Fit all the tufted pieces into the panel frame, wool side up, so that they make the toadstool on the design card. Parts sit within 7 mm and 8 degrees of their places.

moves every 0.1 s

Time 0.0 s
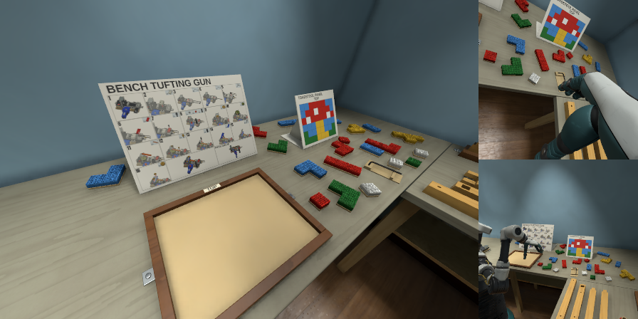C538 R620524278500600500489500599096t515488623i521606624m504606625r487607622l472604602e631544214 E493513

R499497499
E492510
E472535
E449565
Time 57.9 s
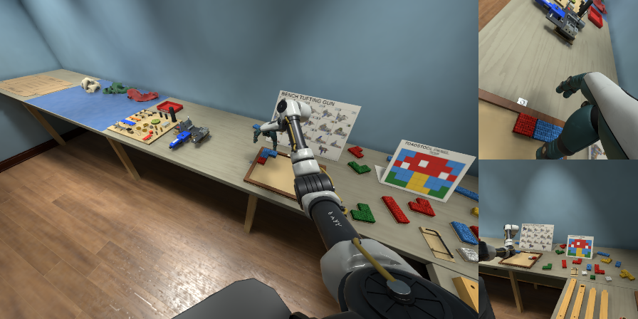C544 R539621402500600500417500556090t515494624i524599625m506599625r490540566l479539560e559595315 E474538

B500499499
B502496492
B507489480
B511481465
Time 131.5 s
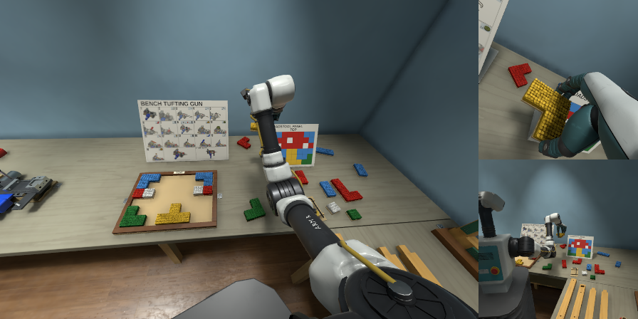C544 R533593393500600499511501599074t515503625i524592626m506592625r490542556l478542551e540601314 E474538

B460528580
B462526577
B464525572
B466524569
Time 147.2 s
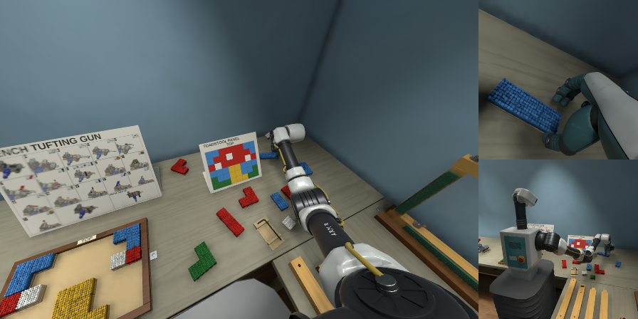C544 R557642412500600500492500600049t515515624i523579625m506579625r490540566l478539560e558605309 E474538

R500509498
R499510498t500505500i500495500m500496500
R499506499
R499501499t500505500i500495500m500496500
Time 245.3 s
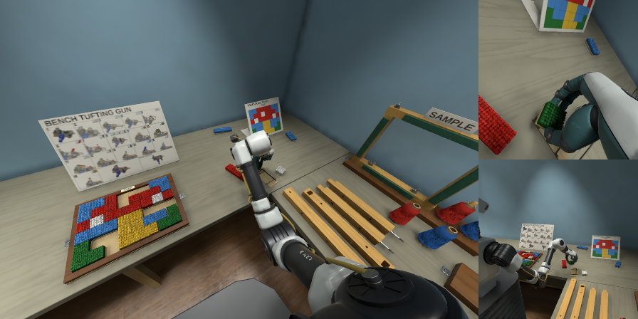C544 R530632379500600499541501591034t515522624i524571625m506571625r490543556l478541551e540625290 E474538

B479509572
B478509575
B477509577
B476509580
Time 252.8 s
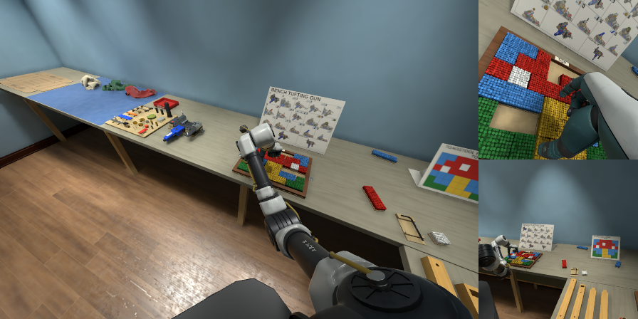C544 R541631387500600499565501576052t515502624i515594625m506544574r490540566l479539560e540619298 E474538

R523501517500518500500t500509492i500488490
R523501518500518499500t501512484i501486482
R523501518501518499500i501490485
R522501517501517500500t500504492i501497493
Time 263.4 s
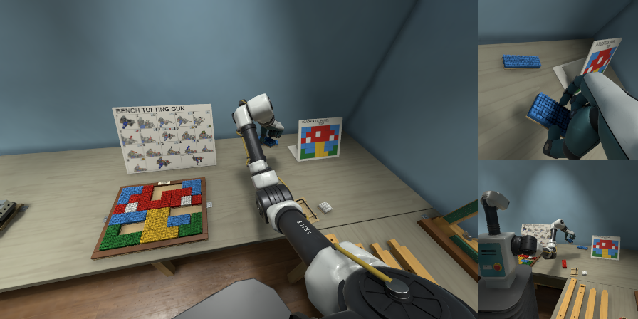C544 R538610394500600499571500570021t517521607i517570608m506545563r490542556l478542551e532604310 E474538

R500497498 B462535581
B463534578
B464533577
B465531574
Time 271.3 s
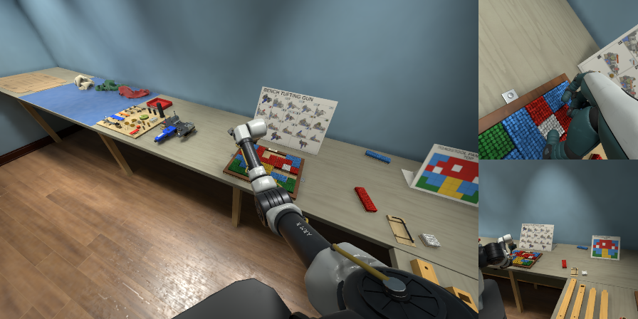C544 R518638411500600500491500600030t516516607i516577608m506544574r490540566l478539559e532606309 E474538

R499499512501492500500
R499499505501496500500
hold
hold
hold
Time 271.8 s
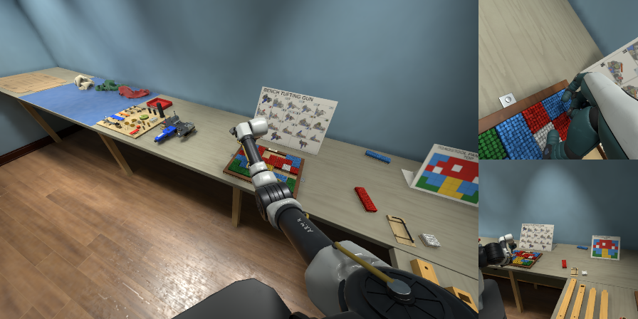C544 R518638414500600500486500599030t516516607i516577608m506544574r490540566l478539559e532603311 E474538

B499499496
B497495484
B494489467
B491484451
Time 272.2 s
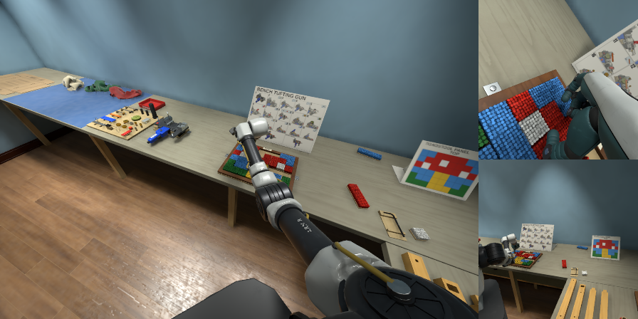C544 R519638414501600500486500599030t516516607i516577608m506544574r490540566l478539559e534603311 E474538

R503498498500500501500 B488481441
B486480435
B487481436
B488482441
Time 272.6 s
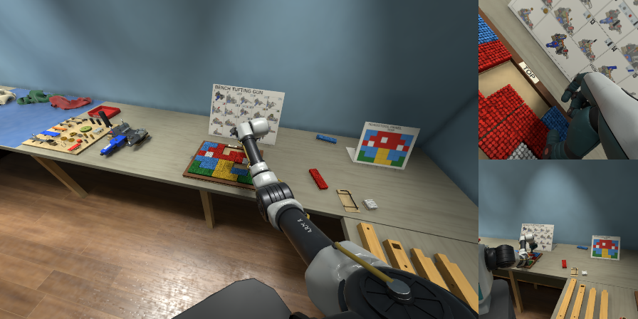C544 R518638413500600500486500599030t516516607i516577608m506544574r490540566l478539559e532603311 E474538

B490485452
B493490466
B497495483
B502497494
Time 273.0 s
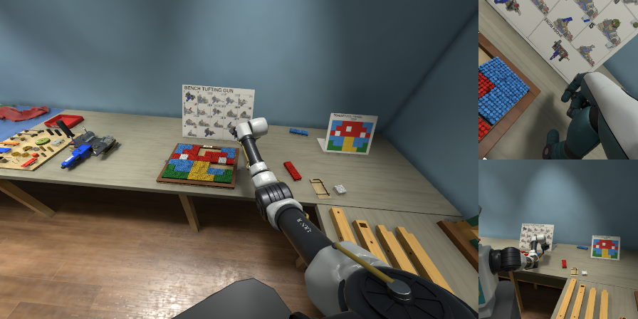C544 R517638414500600500486500599030t516516607i516577608m506544574r490540566l478539559e531603311 E474538

B508496496
B515492491
R503500501 B521487485
B526482480
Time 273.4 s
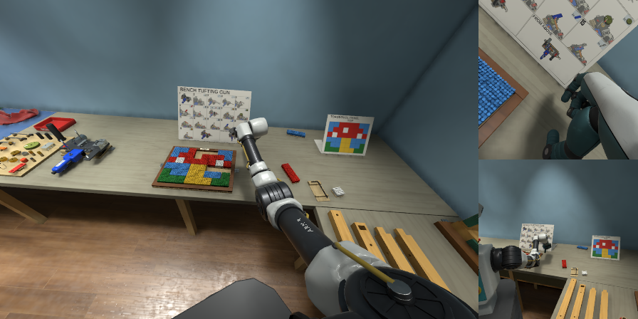C544 R518638414500600501486499599030t516516607i516577608m506544574r490540566l478539559e533603313 E474538

B531478477
B536475474
B540473470
B543472468
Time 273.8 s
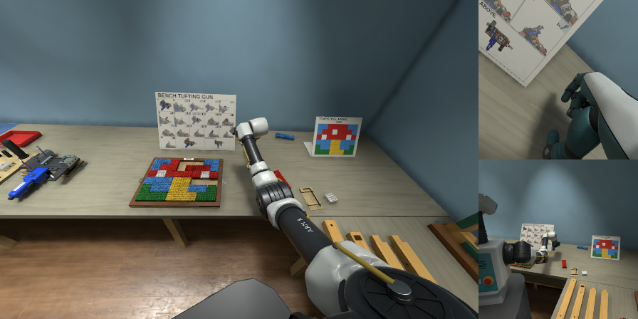C544 R518638414500600500486500599030t516516607i516577608m506544574r490540566l478539559e532603312 E474538

B545470467
B545469467
B544469467
B544470467
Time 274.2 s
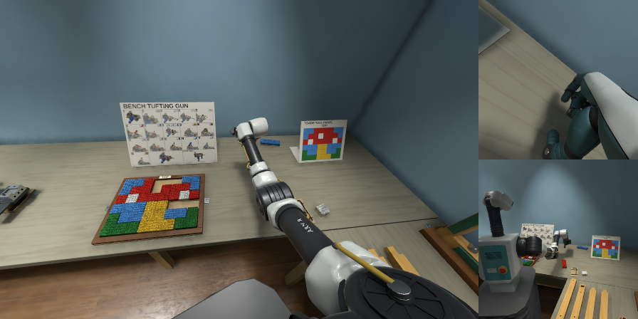C544 R518638414500600500486500599030t516516607i516577608m506544574r490540566l478539559e533603311 E474538

B541472469
B539474471
B534477474
B530480478
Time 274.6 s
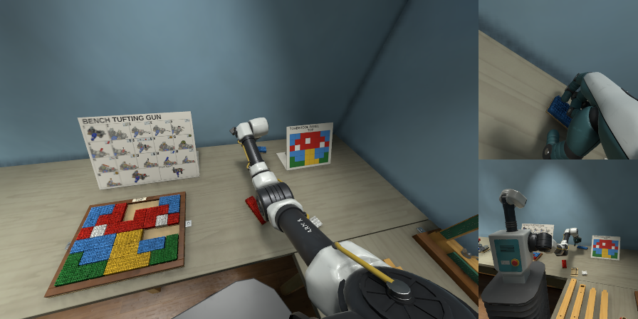C544 R518638413500600500486500599030t516516607i516577608m506544574r490540566l478539559e532603310 E474538

B525484482
B519488486
B512492491
B506496496
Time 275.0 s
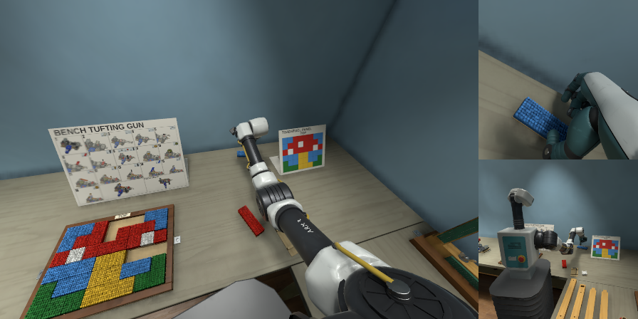C544 R518638413500600500486500599030t516516607i516577608m506544574r490540566l478539559e532603310 E474538

hold
hold
hold
hold
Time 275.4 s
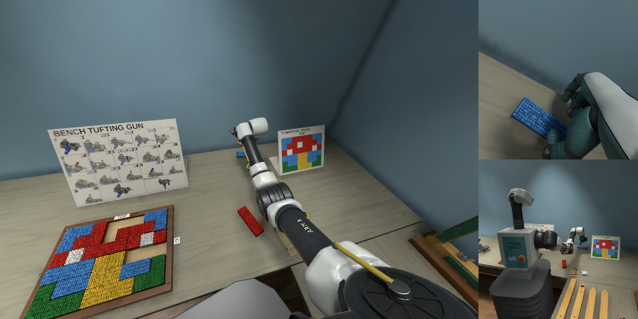C544 R518638414500600500486500599030t516516607i516577608m506544574r490540566l478539559e532603311 E474538

hold
hold
hold
R501503497500502500500
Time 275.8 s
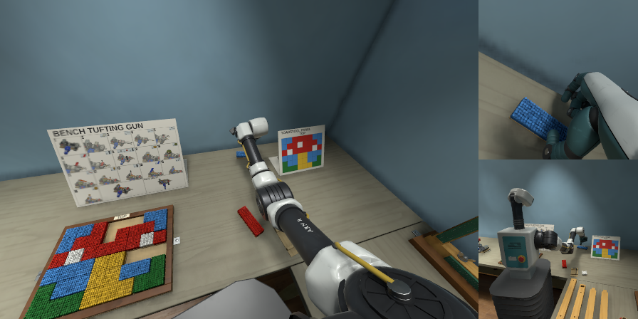C544 R518638414500600500486500599030t516516607i516577608m506544574r490540566l478539559e532603311 E474538

R503510496500504500500
R504516496500505500500
R504517496500505500500
R502513497
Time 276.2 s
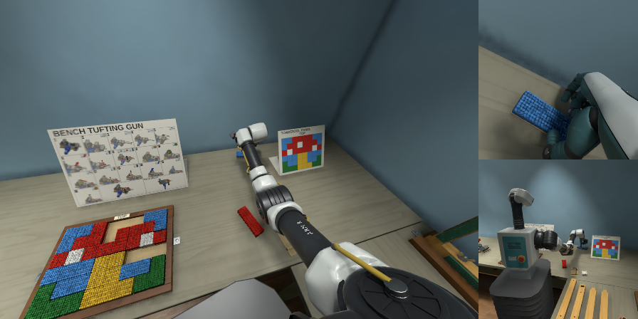C544 R520645413500600500493500600030t516516607i516577608m506544574r490540566l478539559e532605309 E474538

R500507498
R500504498
R500504498
R500502499
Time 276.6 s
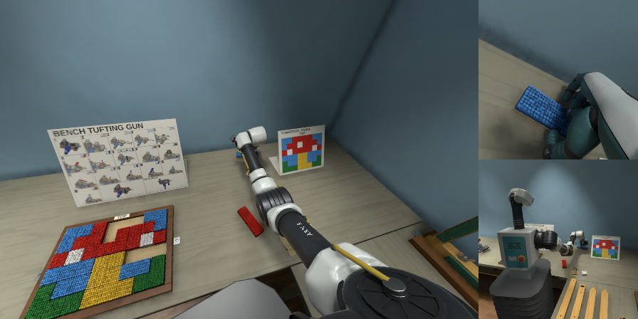C544 R520648412500600500493500600030t516516607i516577608m506544574r490540566l478539559e533606309 E474538

R499500499t500503499i501495500
Rt500504499
R500499498t501506499i501495500
Ri500495500
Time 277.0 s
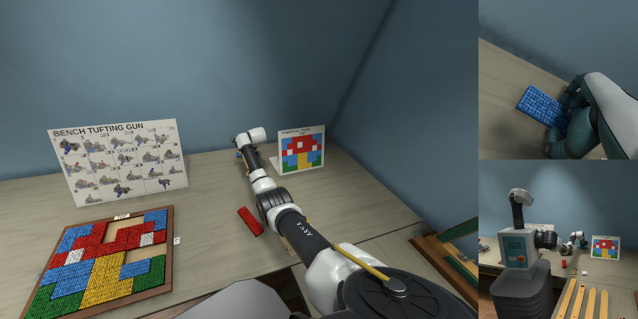C544 R520649412500600500493500600024t516520606i517573608m506544574r490540566l478539559e532606309 E474538

Ri500495500
Rt500498501i500499500
Rt499500500i500498499
Rt499502499i500497498m500500497r500500497l501500498
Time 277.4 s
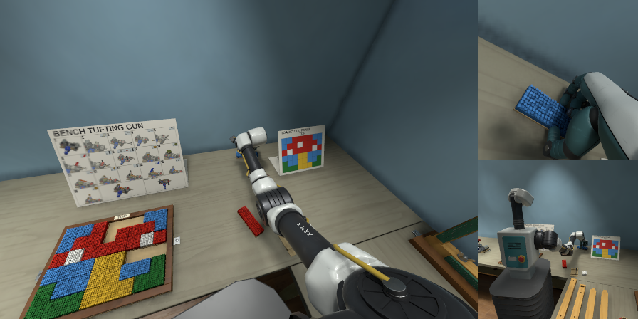C544 R520649413500600500493500600022t517520607i517570608m506544574r490540566l478539559e532606309 E474538

R499495499
R499488499t500505499i501496499m500500497r500500497l501500497
R499480498i501494499m500500497r500500497
R500472494t500505498m500500497l500500498
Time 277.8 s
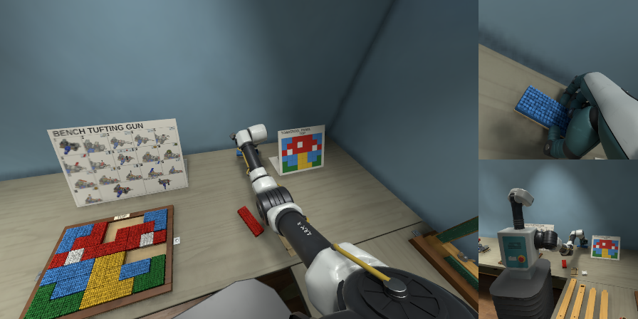C544 R520644412500600500493500600021t516521607i517570608m506544569r490540562l479539556e533606309 E474538

R499468488t501506498i501492498m500500497r500500497l500500498
R496474476
R494484466500499500500t500506498i501492497m500500497r500501497l501501498
R494494468
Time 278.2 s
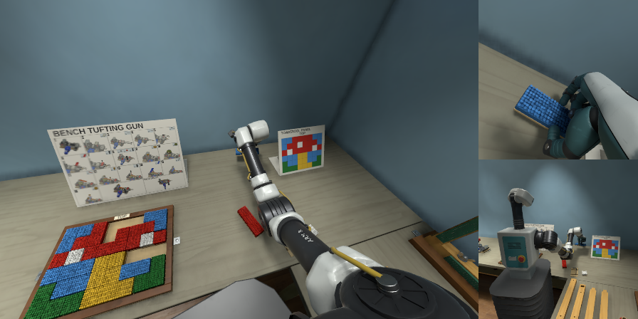C544 R518635402500600501493499600021t517521607i517570608m506544566r490541559l479540554e535612304 E474538

R496497477500499500500m500500497r500501498l500501498
R498499488
R499499495
Rm500501499r499501499l500501499
hold
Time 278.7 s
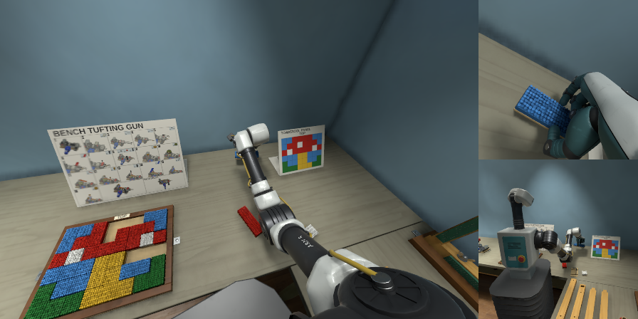C544 R518635398500600501492499600021t517521607i517570608m506544563r490542557l478541552e536616300 E474538

hold
Rr500501499 B498504501
B494510503
B490516504
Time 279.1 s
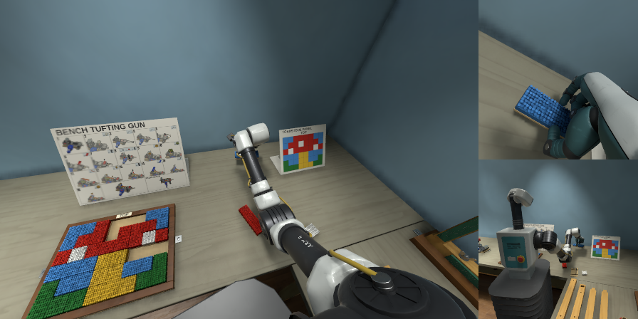C544 R517635397500600500492500600021t517521607i517570608m506545563r490543556l478542551e536616300 E474538

B486523506
B483530508
B479535510
B476539511
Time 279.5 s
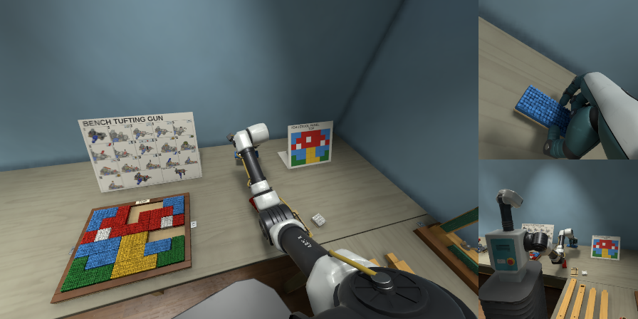C544 R517635397500600500492500600021t517521607i517570608m506545563r490543556l478542551e537616302 E474538

B474544512
B472547513
B470550514
B469552514
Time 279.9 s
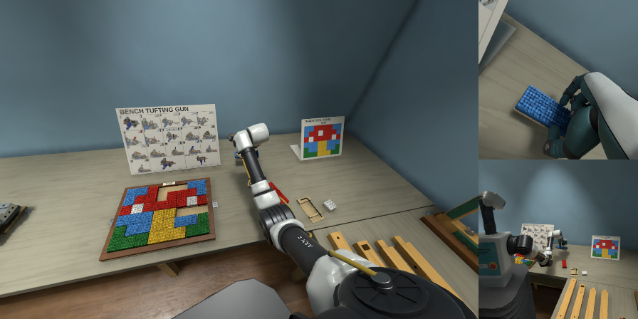C544 R517635397500600501492499600021t517521607i517570608m506545563r490543556l478542551e538616303 E474538

B468553514
B467554515
B468553515
B470550514
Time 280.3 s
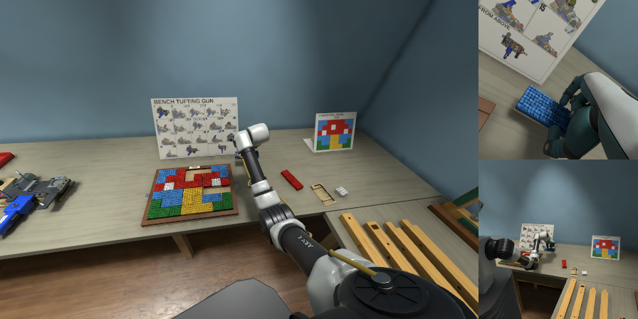C544 R518635398500600501492499600021t517521607i517570608m506545563r490543556l478542551e538616303 E474538

B471548513
B473545512
B475542511
B478537510
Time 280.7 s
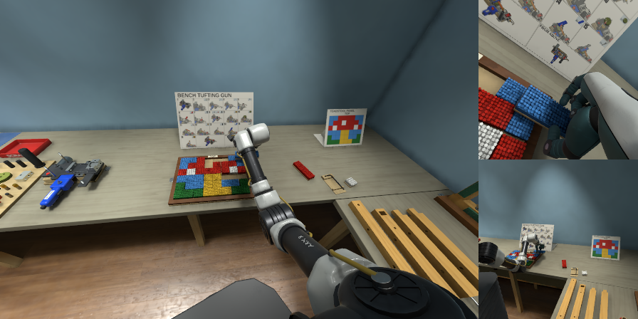C544 R518635398500600501492499600021t517521607i517570608m506545563r490543556l478542551e538616303 E474538

B482531509
B485526507
B488520505
B492513504
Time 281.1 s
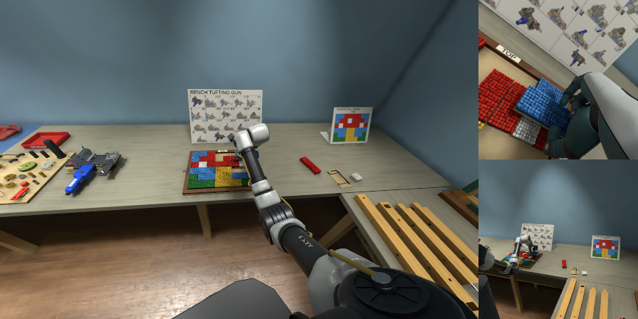C544 R518635398500600501492499600021t517521607i517570608m506545563r490543556l478542551e537616302 E474538

hold
hold
hold
hold
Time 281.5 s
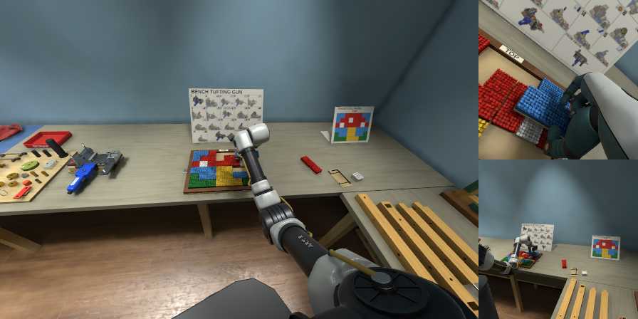C544 R518635398500600500492500600021t517521607i517570608m506545563r490543556l478542551e535616300 E474538

hold
hold
hold
hold
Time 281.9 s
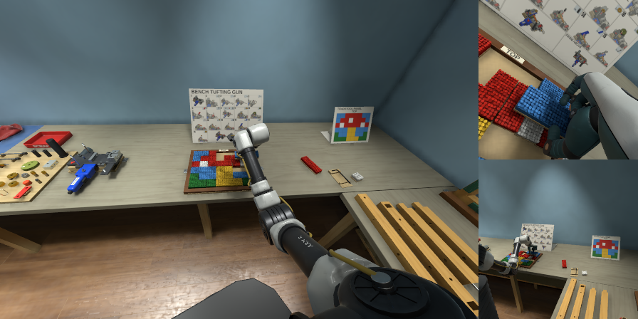C544 R518635398500600501492499600021t517521607i517570608m506545563r490543556l478542551e536616301 E474538

R499498492
R498497484500499500500
R496497474
R495497468500499500500
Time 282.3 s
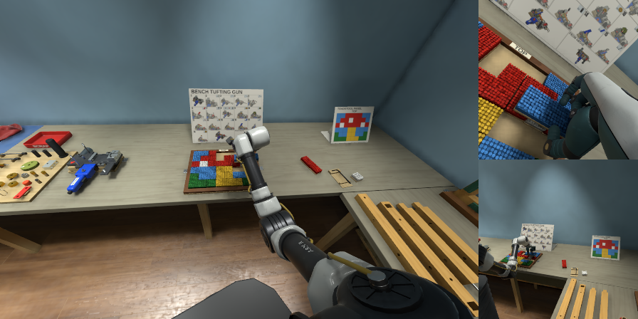C544 R516635390500600501491499600021t517521607i517570608m506545563r490543556l478542551e536620296 E474538

R496498472500499500500
R497498480
R498499489
hold
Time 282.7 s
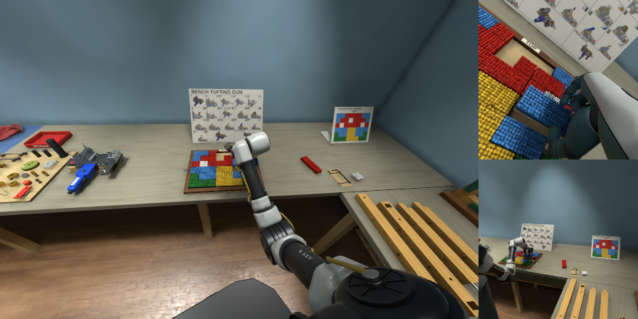C544 R516635383500600501490499600021t517521607i517570608m506545563r490543556l478542551e537624291 E474538

hold
hold
hold
hold
R500502499496499499500
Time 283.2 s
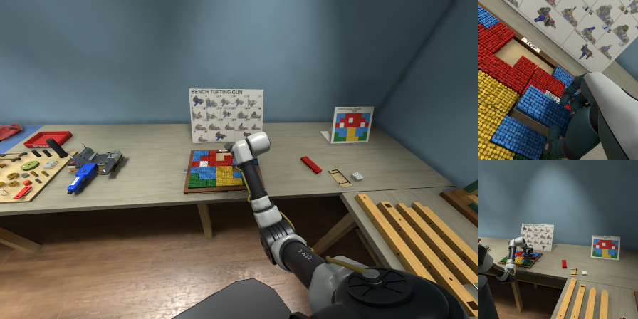C544 R516635383500600500490500600021t517521607i517570608m506545563r490543556l478542551e537624291 E474538

R500507500492499499500
R500509501491499499500
R500509500492499499500t499507498
R500508499495499500500
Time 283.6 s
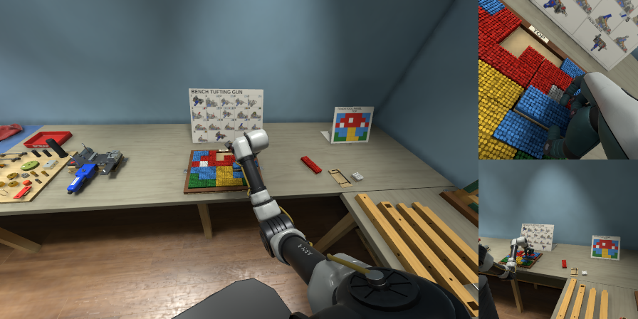C544 R516640383501599487489513599021t516522607i517570608m506545563r490543556l478542551e536621294 E474538

R500506499
R499503501
R499500502501500500500
R499499501504500500500
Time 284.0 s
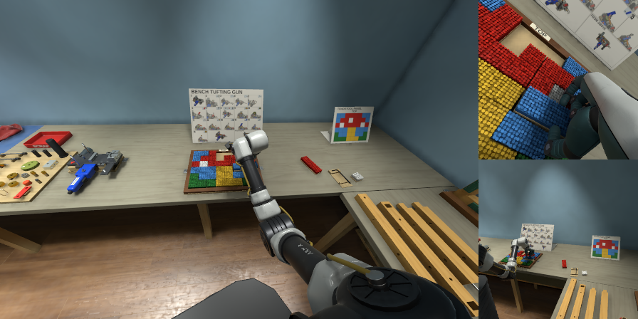C544 R516641384501599488488512599021t516522607i517570608m506545563r490543556l478542551e536621295 E474538

R500500498508500500500
R500500496509500501500
R500501496509500501500
R498501497
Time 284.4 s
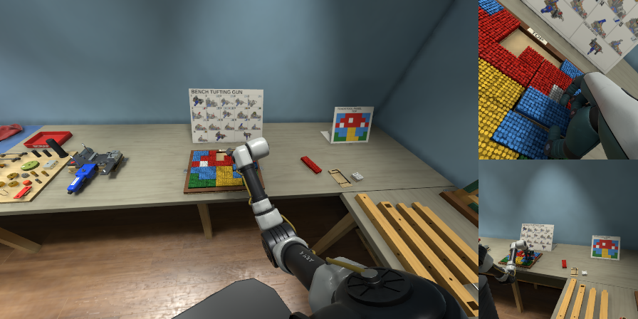C544 R516643384500600500488500599021t516522607i517570608m506545563r490543556l478542551e538625289 E474538

R497501498502500500500
R498502499
R500504498
R500502499
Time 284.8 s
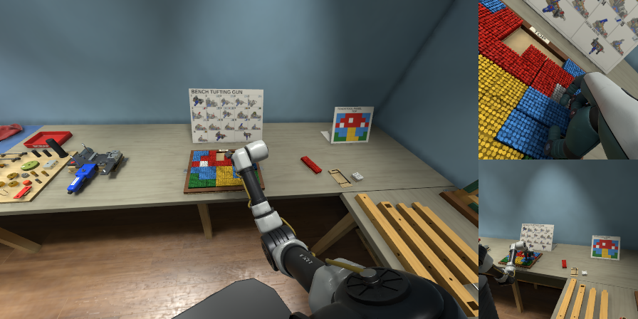C544 R515644383500600500488500599021t516522607i517570608m506545563r490543556l478542551e538626288 E474538

R501500499
R500500499
R500501499t500505498i501494498
Rt500502499i500498499
